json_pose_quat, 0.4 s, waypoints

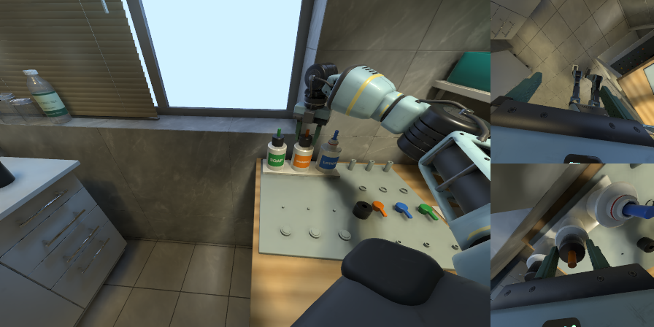R 559 -539 154, 0 1 -100, -91 -41 0, 52. L 362 236 350, 0 0 -100, 0 -100 0, 110. Base. Head -33 36. Camera 209 -47 458, 68 -44 -59, -54 -84 0
{"right": {"position": [0.559, -0.539, 0.154], "rotation": [0.002, -0.838, 0.545, 0.003], "gripper": 0.052}, "left": {"position": [0.362, 0.236, 0.350], "rotation": [0.000, 1.000, 0.001, 0.000], "gripper": 0.110}, "base": [0.000, 0.000, 0.000], "head": [-0.574, 0.637]}

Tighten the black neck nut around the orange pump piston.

{"right": {"position": [0.560, -0.539, 0.154], "rotation": [0.001, -0.992, 0.122, 0.003]}, "left": {"position": [0.363, 0.236, 0.350]}}
